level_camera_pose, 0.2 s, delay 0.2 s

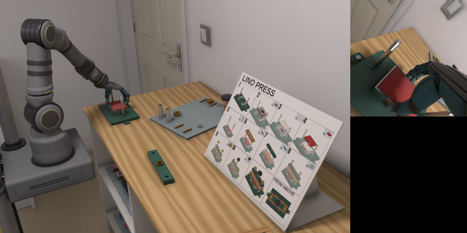R -288 661 1536, 1 100 -2, 91 0 41, 56, tips 12 5 104, 20 73 105, 5 73 105. Base. Camera 1652, -3 43 90, 100 7 0
R428665634501600498591500541056t500500500i500500500m500500500 B500500500

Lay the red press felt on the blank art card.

R429661634501600498591500541062t500496500i499504500m500504500
